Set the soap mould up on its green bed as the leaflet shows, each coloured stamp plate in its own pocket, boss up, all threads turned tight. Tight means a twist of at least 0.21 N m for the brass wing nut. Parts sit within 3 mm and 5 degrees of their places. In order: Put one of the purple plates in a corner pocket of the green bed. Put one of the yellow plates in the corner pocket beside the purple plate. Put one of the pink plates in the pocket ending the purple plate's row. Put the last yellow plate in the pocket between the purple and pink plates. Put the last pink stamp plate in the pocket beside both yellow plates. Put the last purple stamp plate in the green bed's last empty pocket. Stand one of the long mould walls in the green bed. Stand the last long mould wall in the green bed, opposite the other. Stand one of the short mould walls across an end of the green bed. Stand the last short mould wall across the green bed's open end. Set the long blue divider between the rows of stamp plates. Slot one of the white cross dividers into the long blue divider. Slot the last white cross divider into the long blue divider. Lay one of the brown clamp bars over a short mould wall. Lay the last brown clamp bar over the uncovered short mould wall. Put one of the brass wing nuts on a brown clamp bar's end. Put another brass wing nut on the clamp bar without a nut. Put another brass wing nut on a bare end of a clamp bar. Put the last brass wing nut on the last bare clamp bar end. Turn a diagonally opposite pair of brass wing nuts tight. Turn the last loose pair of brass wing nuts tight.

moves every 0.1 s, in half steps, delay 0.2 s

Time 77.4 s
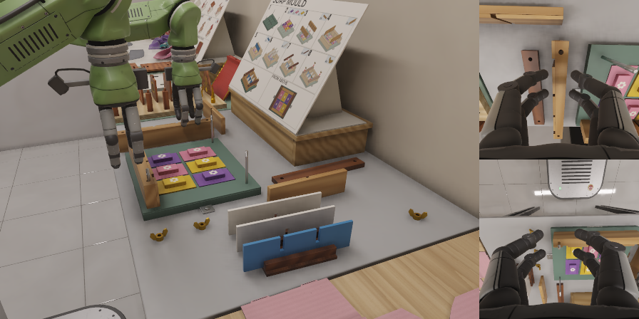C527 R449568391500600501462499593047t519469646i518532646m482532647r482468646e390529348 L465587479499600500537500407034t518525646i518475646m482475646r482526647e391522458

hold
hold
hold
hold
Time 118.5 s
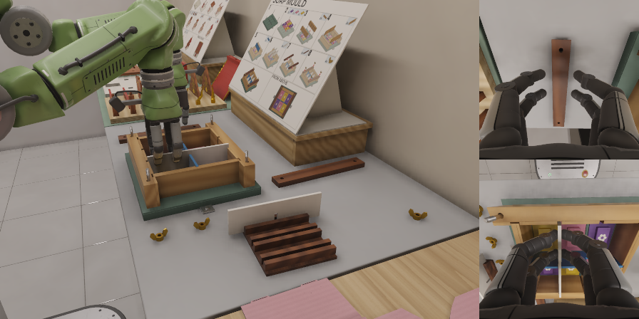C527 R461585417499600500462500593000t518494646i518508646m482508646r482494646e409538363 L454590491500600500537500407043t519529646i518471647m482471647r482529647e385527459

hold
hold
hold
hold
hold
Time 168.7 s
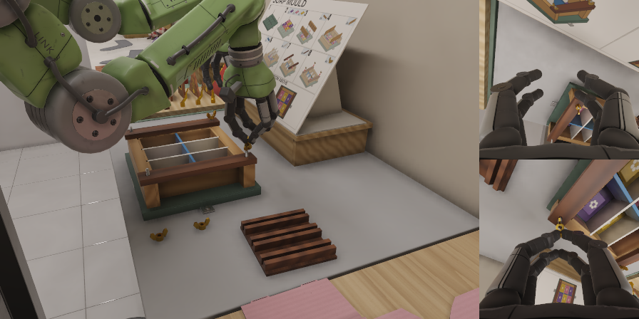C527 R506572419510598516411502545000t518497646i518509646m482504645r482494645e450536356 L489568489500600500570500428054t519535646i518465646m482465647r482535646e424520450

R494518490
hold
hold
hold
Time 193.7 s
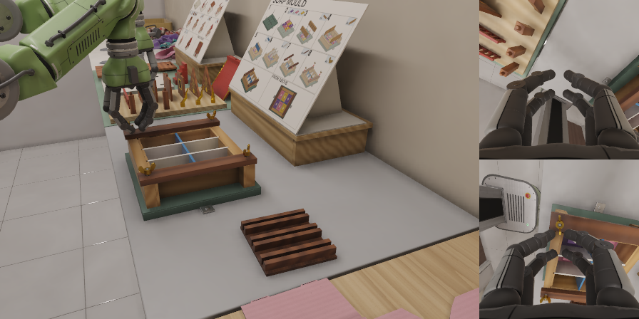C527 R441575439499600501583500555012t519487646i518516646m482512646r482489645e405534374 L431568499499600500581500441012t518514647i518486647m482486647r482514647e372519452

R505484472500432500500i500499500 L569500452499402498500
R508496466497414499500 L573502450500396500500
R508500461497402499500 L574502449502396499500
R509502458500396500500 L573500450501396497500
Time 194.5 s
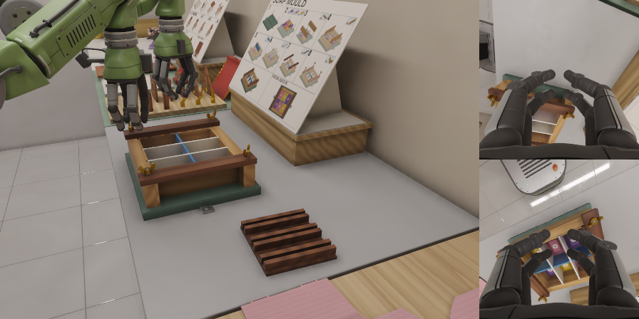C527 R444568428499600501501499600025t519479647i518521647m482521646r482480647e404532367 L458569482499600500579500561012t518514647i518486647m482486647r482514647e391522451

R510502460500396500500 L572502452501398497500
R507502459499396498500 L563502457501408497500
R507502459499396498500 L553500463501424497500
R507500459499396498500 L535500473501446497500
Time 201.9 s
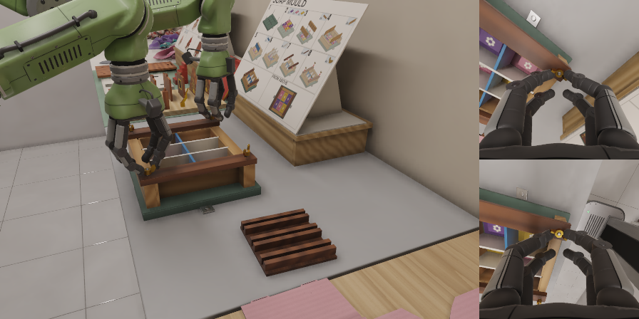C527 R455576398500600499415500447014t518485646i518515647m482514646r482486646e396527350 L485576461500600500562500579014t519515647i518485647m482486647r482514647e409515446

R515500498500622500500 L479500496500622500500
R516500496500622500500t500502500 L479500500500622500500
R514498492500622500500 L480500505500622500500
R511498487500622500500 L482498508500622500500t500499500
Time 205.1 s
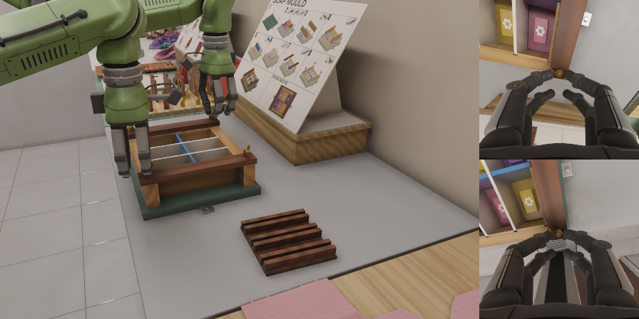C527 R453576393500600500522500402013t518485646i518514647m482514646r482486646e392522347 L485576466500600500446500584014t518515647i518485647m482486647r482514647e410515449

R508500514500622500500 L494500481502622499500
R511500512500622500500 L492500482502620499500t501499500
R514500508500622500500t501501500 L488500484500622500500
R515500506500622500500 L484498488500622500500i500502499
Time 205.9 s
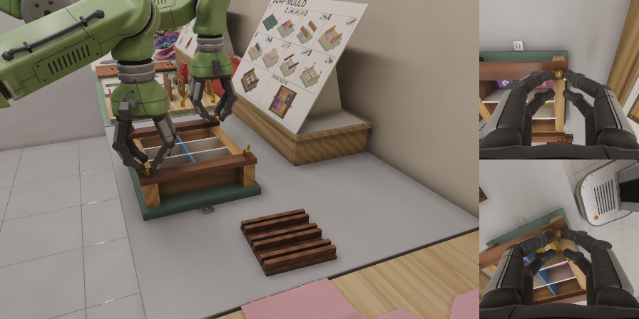C527 R458576399500600500401500511012t518486646i518514647m482514646r482486646e398529351 L483576459500600500597500523014t519515647i518485647m482486647r482514647e407517445

R511500487500622500500 L481498506500622500500i500503499
R506498487500604500500 L486498508500606500500t499500500
R500492496500522500500 L497492502500522500500
R492484507500432500500t501500500 L508484493500432500500
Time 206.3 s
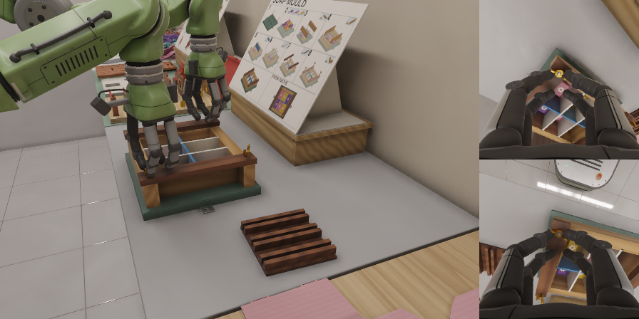C527 R461576397500600500446500584013t518486647i518514647m482514646r482486646e400530352 L479576460500600499580500440013t518514646i518485647m482486647r482514647e403519445

R486482512500388500500 L514480492500388500500
R483482510500380500500t499500500 L515480494500380500500
R481482506500378500500t499500500 L515482498500378500500i500499501
R480482505500378500500 L515482503500378500500
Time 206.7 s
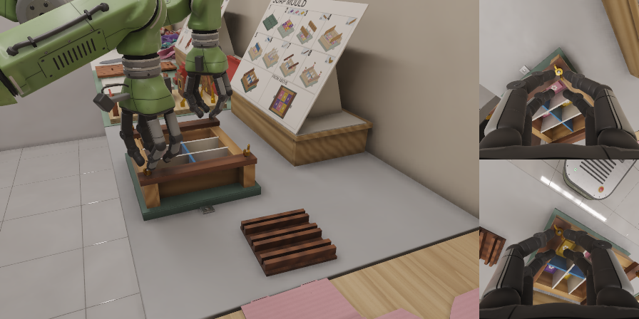C527 R460574398500600500420500560012t519486647i518514647m482514646r482486646e400528352 L480574459500600500596500471011t518514647i518487646m482486647r482514647e405518445

R481488499500378500500 L516488507500378500500
R481496495500378500500 L513494511500378500500
R481500490500380500500 L510498513500378500500
R483500487500380500500 L506498515500380500500
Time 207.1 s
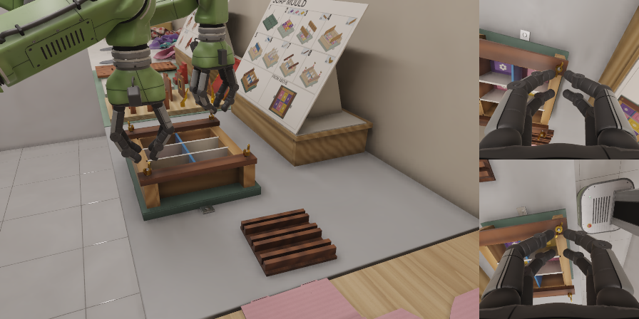C527 R456571398500600500406500465012t518486647i518514647m482514646r482486646e397524351 L485571460500600500576500565012t518514647i518486647m482486647r482514647e408516446

R488498484500378500500 L503498517499380498500
R492498482500378500500 L498498517499378498500
R495498482500380500500 L494498517500378500500
R499502482500378500500 L491500517500378500500
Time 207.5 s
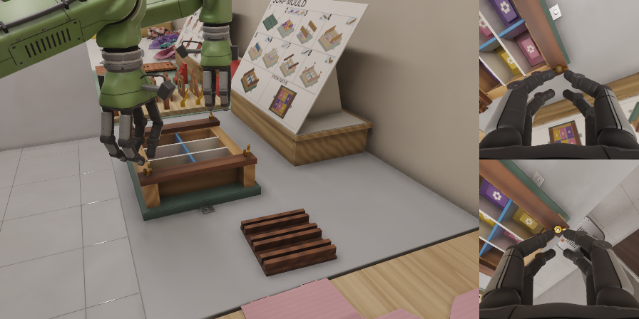C527 R453571395500600500469500405012t518486647i518514647m482514646r482486646e394521348 L486571464500600500497500600012t518514647i518486647m482486647r482514647e411515447

R504512482500378500500 L487512514500378500500
R505522484500386500500 L485522511500386500500
R504516491500428500500 L490518506500428500500
L495504503499474498500
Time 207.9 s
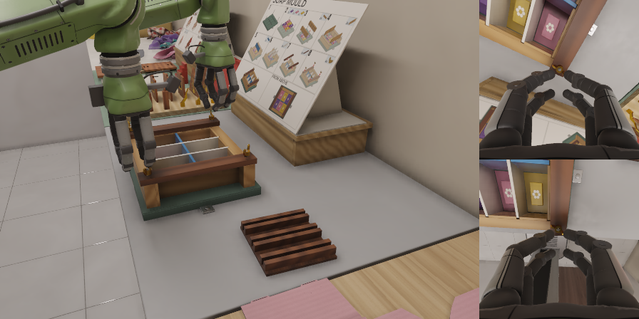C527 R454573392500600500554500416012t518486647i518514647m482514646r482486646e392517346 L484572467500600500420500560012t518514647i518486647m482486647r482514647e410516449

hold
R497500499499500498500
hold
hold
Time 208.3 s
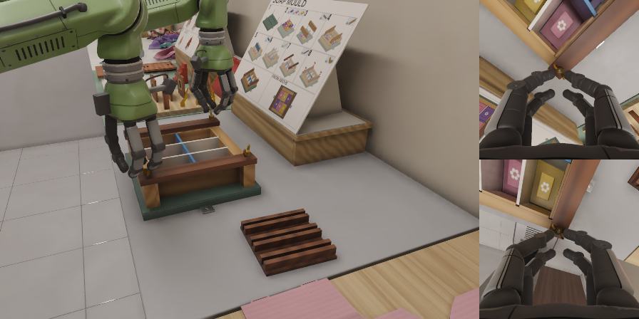C527 R454574391500600500571500429012t518486647i518514647m482514646r482486646e392516346 L484574468500600499409501542012t518514647i518486647m482486647r482514647e409517449

R494506506502550499500e503506501 L503508494500550500500
R489512513502600499500e502514503 L509516488500598500500
R491510517500620500500 L510512485502620499500
R496504518500622500500 L508502482502622499500
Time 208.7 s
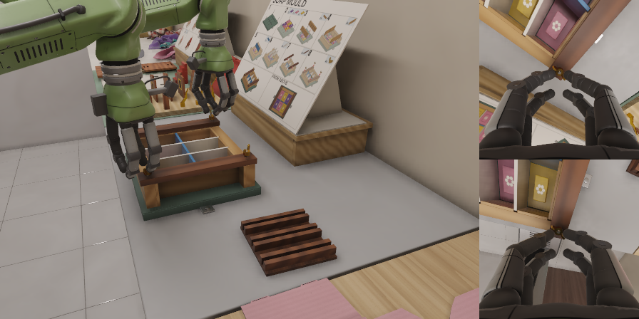C527 R453575392500600500552500415012t518486647i518514647m482514646r482486646e391517346 L484575467500600499422501562013t518514647i518486647m482486647r482514647e409517449

R499500519500622500500 L504498482502622499500
R503500517502622499500 L499498482500622500500t501500500
R508500514502622499500 L495500482500620500500
R511500512500622500500t501501500 L492500482500620500500t500499500i500501499
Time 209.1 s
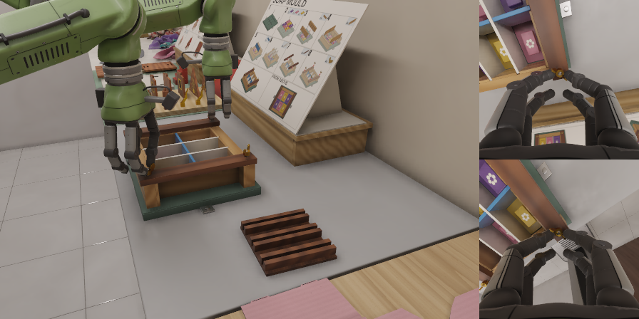C527 R453576396500600500477500403013t518485647i518515647m482514646r482486646e393521347 L486576464500600500488500599014t518515647i518485647m482486647r482514647e410516448

R515500510500622500500 L487500485502622499500
R516500507500622500500 L484500488502622499500
R516500500502622499500 L483498491500622500500
R516500496502620499500 L481498495500622500500
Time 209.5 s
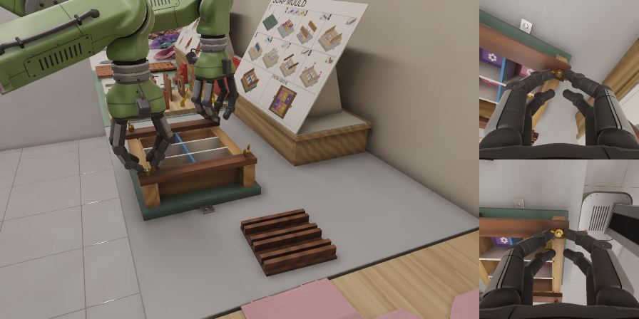C527 R456576399500600500405500468013t519485647i518515647m482514646r482486646e396525350 L484576460500600500577500563014t519515647i518485647m482486647r482514647e409517446

R514500492501620502500 L480498497500622500500i500502499
R513500490501622502500 L480498502500622500500i500503499
R511498487500622500500 L481498506500622500500
R507498484500606500500 L484498509502604499500
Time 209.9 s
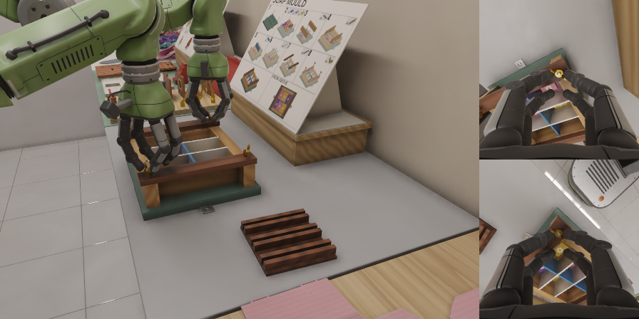C527 R460576398500600500415500553013t519485647i518514647m482514646r482486646e399528352 L481576459500600500598500479014t519514647i518484647m482486647r482514647e405518445

R500492496500522500500 L497492502500522500500
R491486508500432500500t500501499 L508484493500434500500t500500499i500504499
R485482513500388500500 L514480492500388500500
R484480512499378498500 L515482494500378500500i500502500
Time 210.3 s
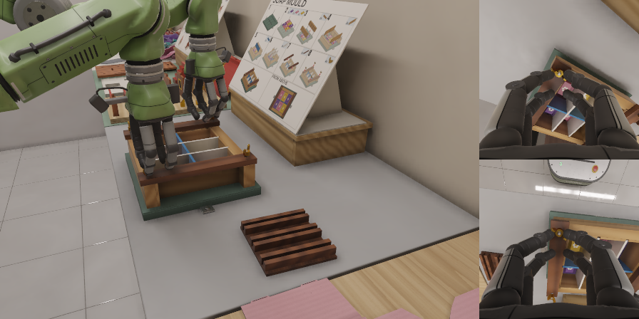C527 R461575397500600500444500583013t519485647i518514647m482514646r482486646e400530352 L479575460500600500582500442013t518514647i518485646m482486647r482514647e403519445

R483482507499378498500t500499500 L515482498500378500500t500500501i500499501
R480484502500378500500 L515482503500378500500i500498501
R478488498500378500500 L515488506500380500500
R479494496500378500500 L512494509500380500500
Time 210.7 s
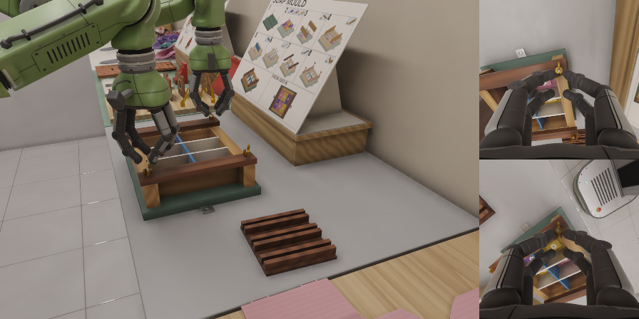C527 R458572399501600500402501520012t519486646i518514647m482514646r482486646e398526352 L482572459500600500599500516011t518514646i518487646m482486647r482514647e407517445

R483500491498380501500 L510498513499378498500
R486500487500380500500 L507498517499378498500
R487500485500378500500 L503498517500378500500
R490498483500378500500 L498498517500378500500
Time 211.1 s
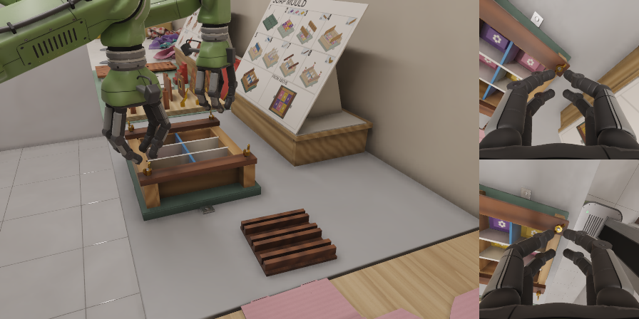C527 R454571397500600500431500428013t519485646i518514647m482514646r482486646e395522350 L486571462500600500540500592012t518514647i518486647m482486647r482514647e410515446

R495498482500378500500 L494498517499378498500
R498500480500380500500 L491500517499380498500
R504512482499380498500 L486512515498380501500
R506524485499394498500 L485522511500394500500
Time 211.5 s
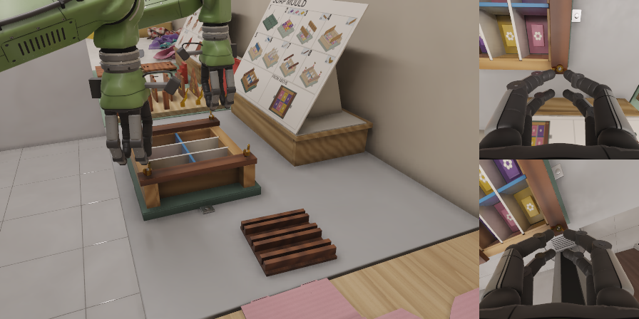C527 R453571394500600500513500401013t519485646i518514647m482514646r482486646e392518347 L486571466501600500453500588012t518514647i518486647m482486647r482514647e410515448

R501524497500478500500 L497526502500476500500
R493520508500568500500 L507522492500568500500
R493510516500612500500 L510510485500614500500
R495504516502620499500 L506502483502622499500
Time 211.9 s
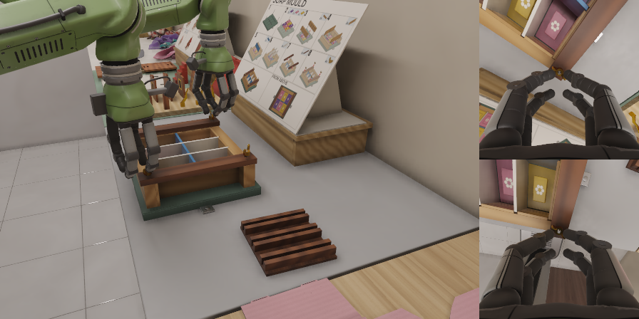C527 R453575392500600500551500414013t519485646i518514647m482514646r482486646e391517346 L484575467500600500422500562012t518514647i518486647m482486647r482514647e409517449

R500500516502622499500 L504498482501622497500t500500499
R503500517500622500500 L498498480500622500500
R509500516500622500500t500501500 L495500482500622500500
R512500514500622500500 L493500483500622500500
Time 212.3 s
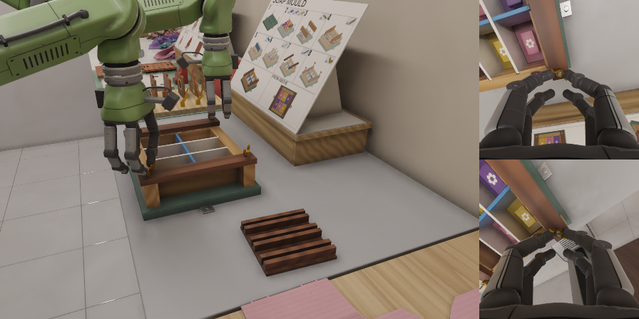C527 R453576396500600500466500406014t518484646i518514647m482514646r482486646e393522347 L486576463500600500499500600013t519515647i518485647m482486647r482514647e410516448

R514500508500622500500t500502501 L488498484502622499500
R515500506500622500500 L483500487502622499500
R514500501502622499500 L481498490500620500500i500502499
R515500498502622499500e513496506 L481498495500622500500e487514498
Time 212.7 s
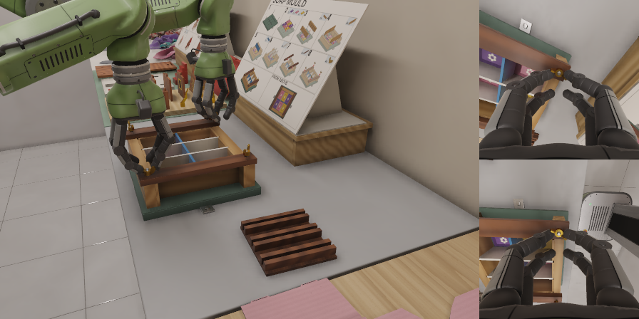C527 R456576399500600500406500467013t518485647i518515647m482514646r482486646e396525350 L484576460500600500578500563014t519515646i518484647m482486647r482514647e409516446

R515500494500622500500 L481498499500622500500t499499500
R512500489501622502500t500502499 L480498502500622500500
R511500487502622499500 L481500506500622500500i500503499
R508500486500614500500 L483500510500614500500
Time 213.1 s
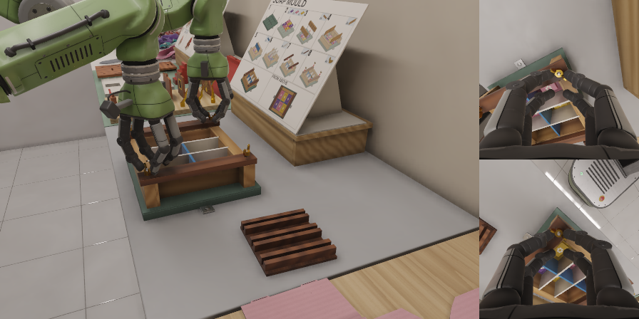C527 R460577398500600500415501553013t518485648i518515647m482514646r482486646e399526352 L481576459500600500598500479014t518515646i518484647m482486647r482514647e405519445

R503498489500572500500t501501499 L490498506500572500500
R500498496500528500500 L495498503500528500500i500503499
Rt501501499 Li500503499
hold
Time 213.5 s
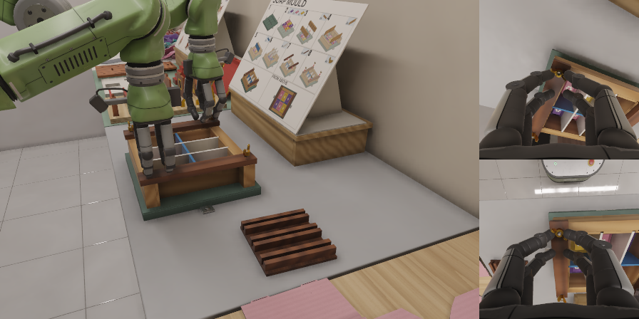C527 R461577396500600500465500594013t518486647i518515647m482514646r482486646e400529352 L478577461500600499565500424014t518514646i518485647m482486647r482514647e403520445

R497498502500490500500 L499498498502492499500i500503499
R492492507500450500500 L505492493500450500500t501500500
R488484511500406500500 L510484490500406500500
R486482512500384500500 L514480492500384500500
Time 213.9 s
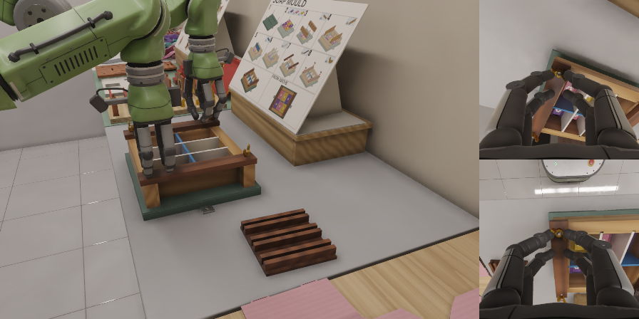C527 R461577396500600500460500592013t519486646i518514647m482514646r482486646e400529352 L478577460500600500569500428013t518514646i518486646m482486647r482514647e403520445

R484482509500380500500t499500500 L513482495500378500500i500500501
R481482506500378500500t499499500 L516482500500378500500i500498501
R480482505500378500500 L517482502500378500500
R481488499500378500500 L515488506500378500500
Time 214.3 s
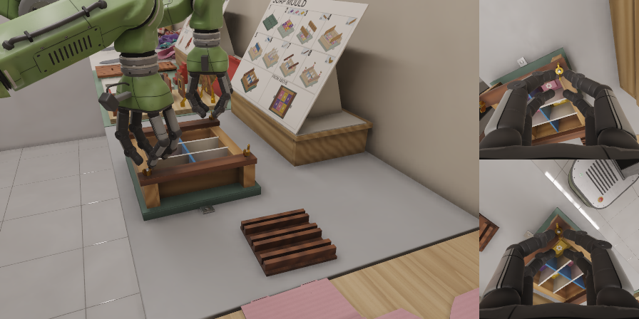C527 R459573398500600500409500542012t519487646i518514647m482514646r482486646e399525352 L481573459500600500600500493011t519514646i518487646m482486647r482514647e406519445

R481496495500378500500 L512494509500378500500
R482500489500378500500 L510498513499378498500
R484498488500378500500e484476488 L507498517499378498500
R487498485500378500500e486474487 L501498518500380500500
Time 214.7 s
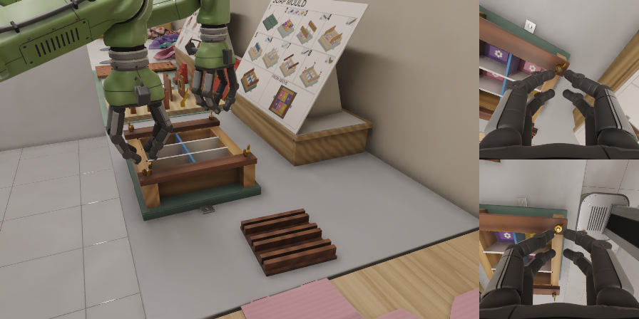C527 R455571398500600500417500445012t518486646i518514647m482514646r482486646e396521350 L485571461500600500559500581013t519514646i518486647m482486647r482514647e410516446

R490500483500380500500 L498498517500380500500
R496500481500380500500 L494500517500378500500
R499500482500378500500 L492500518500378500500
R504512482499378498500e495498496 L488510516500378500500
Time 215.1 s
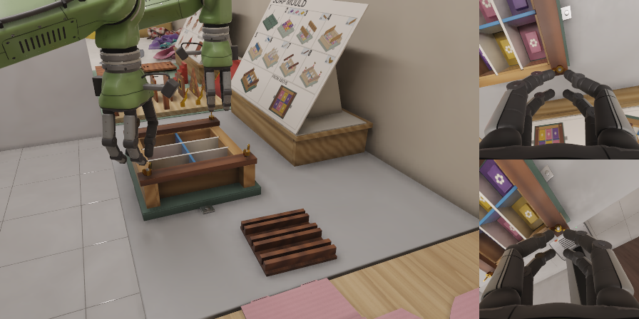C527 R453571395500600500490500400012t518486646i518514647m482514646r482486646e393516347 L486571464500600500475500597013t519514646i518486647m482486647r482514647e411515448

R506524485499396498500 L485522511499394498500e490514503
R500524496500478500500e500514500 L494526501500478500500e496502500
R493518508502568499500e502520503 L507516492500568500500
R492514514500612500500e505526504 L507514484500612500500
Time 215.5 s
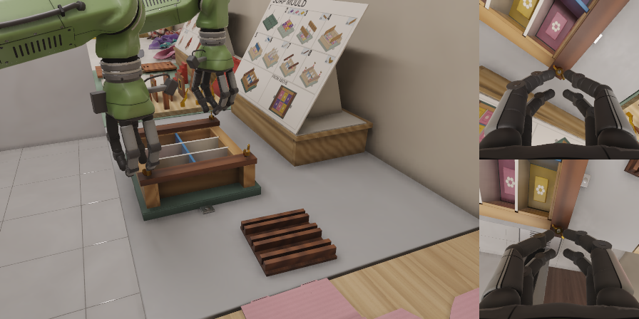C527 R454574392500600500562500422012t518486646i518514647m482514646r482486646e391515346 L484574467500600500414500551013t519514646i518486647m482486647r482514647e409518449

R496502518500620500500 L509500483501622497500
R499500519502622499500 L503500480502622499500
R503500517502622499500 L498498480500622500500t499500500
R508500514500622500500t501501501 L495500482500622500500
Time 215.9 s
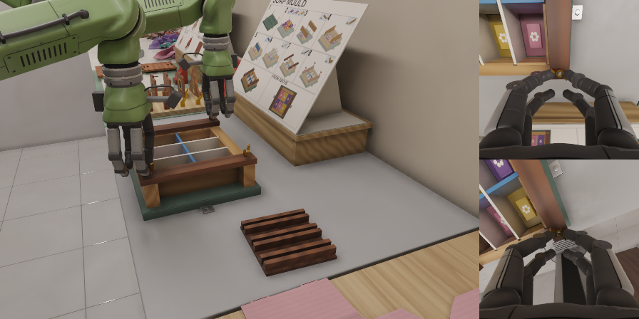C527 R453577395500600500488500401013t518485646i518515647m482514646r482486646e392519347 L486576464500600500477500597014t519515647i518485647m482486647r482514647e410517448

R511498512500622500500 L492500482500622500500t499499500
R515498510500622500500 L487500485502622499500
R515500506500622500500e517508513 L484500488500622500500i500501500
R516500500500622500500e515506510 L483498491500622500500i500502499e486512496
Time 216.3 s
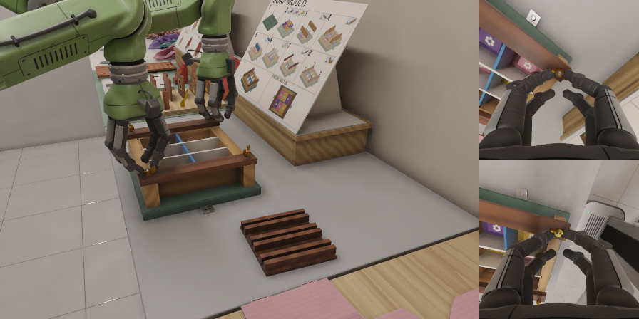C527 R455577398500600500415500447013t518485647i518514647m482514646r482486646e395523349 L485577461500600500562500579014t518515647i518485647m482486647r482514647e410517446

R517500497502622499500e514508508 L481498495500622500500
R514500492502622499500t501501499 L478500498500620500500
R513498490500622500500 L480498502500620500500
R511500487500622500500t501501499 L481498506502622499500
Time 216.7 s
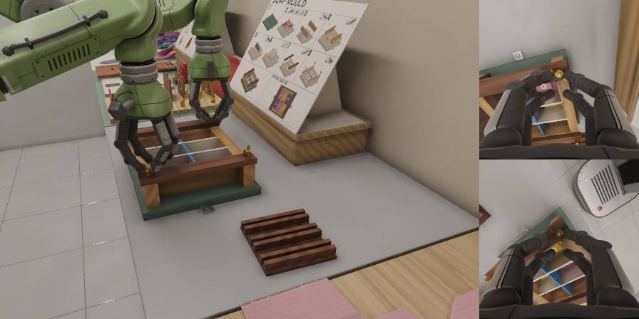C527 R459577399500600500406500534013t518485647i518515647m482514646r482486646e398525351 L482577459500600500600500501014t518515647i518484647m482486647r482514647e406519445

R506498487500604500500 L484496509502606499500i500503499
R500492496500522500500 L497490502500524500500
R491486508500432500500 L508484493498432501500
R485482513500388500500t500501499 L513480490500388500500t501499500
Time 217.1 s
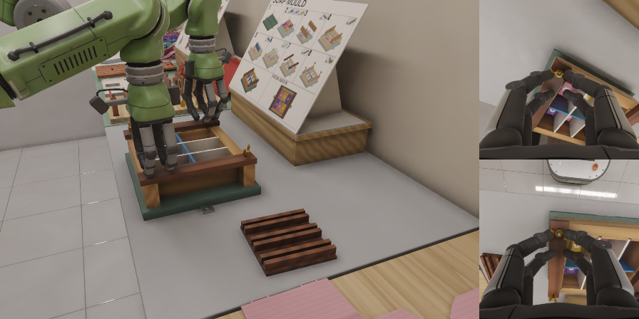C527 R461577396500600500455500590013t519485647i518514647m482514646r482486646e399528352 L478577460500600500573500432014t518515647i518485647m482486647r482514647e403520445

R483480510500378500500 L515482494500380500500i500501500
R481482506500378500500t499500500 L518482499500378500500i500499501
R481484504500378500500 L515482503500378500500t500501500
R481488499500378500500 L513488506500378500500
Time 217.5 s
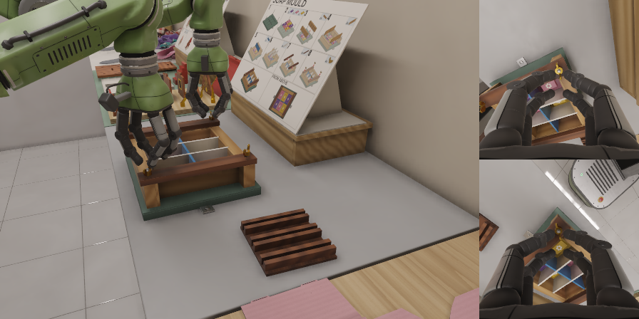C527 R459573398500600500409500541012t519486646i518514647m482514646r482486646e399525352 L481573459500600500600500493011t519514647i518487646m482486647r482514647e406519445

R481494495500378500500 L512494509500378500500
R481498490500380500500 L510498513500378500500
R483500487500380500500 L507498517499378498500
R487500485499378498500 L503498517499378498500
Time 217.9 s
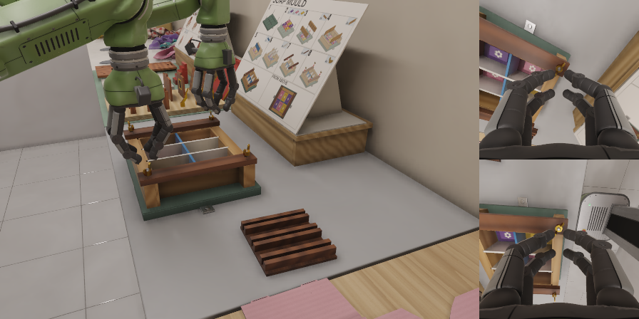C527 R455571398500600500416500445012t518486646i518514647m482514646r482486646e396521350 L485571461500600500559500581013t519515647i518486647m482486647r482514647e409516446

R490500483499378498500 L498498517500380500500
R496498481500378500500 L494498517500380500500
R499500482500378500500 L491500517500378500500
R504512482500380500500 L487512514500378500500
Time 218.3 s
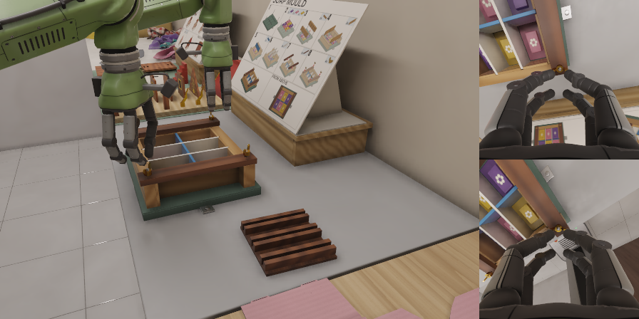C527 R453571395500600500491500400012t518486646i518514647m482514646r482486646e392517347 L486571465500600500474500597013t519515647i518486647m482486647r482514647e411516448

R505522484500388500500e499500498 L486522512500386500500e495504503
R503516489499428498500e502508499 L490516506499428498500e492508502
R501506497499472498500
L496500500500496500500
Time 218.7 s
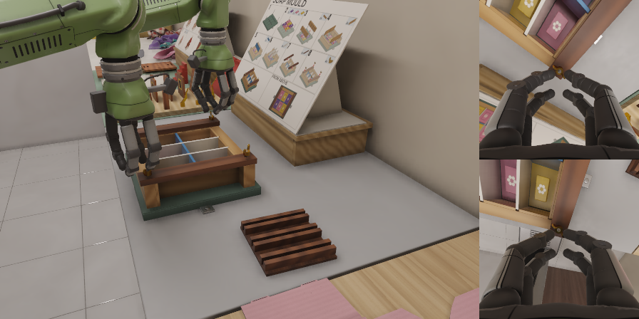C527 R454574391500600500567500426012t518486646i518514647m482514646r482486646e391515346 L484574468500600500411500546013t519515647i518486647m482486647r482514647e409517449

hold
hold
R494506506500550500500 L503506494500550500500
R491514512500600500500 L510514490500600500500
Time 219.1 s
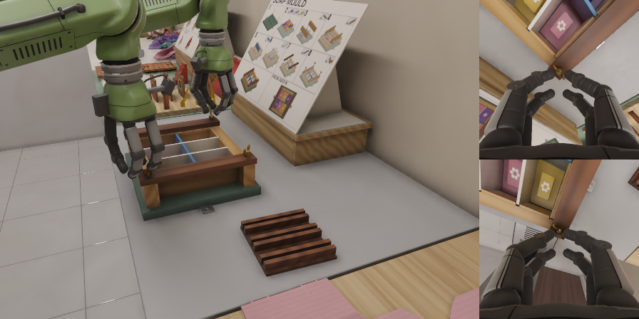C527 R454575391500600500571500430012t518486646i518514647m482514646r482486646e391515346 L483575468500600500409500541013t519515647i518486647m482486647r482514647e409518449

R493512516500620500500 L510510485500620500500
R495504516502622499500 L506504483500622500500
R498500517502622499500 L503500480501622497500
R503500517500622500500t501500500 L498500480501620497500t500499500
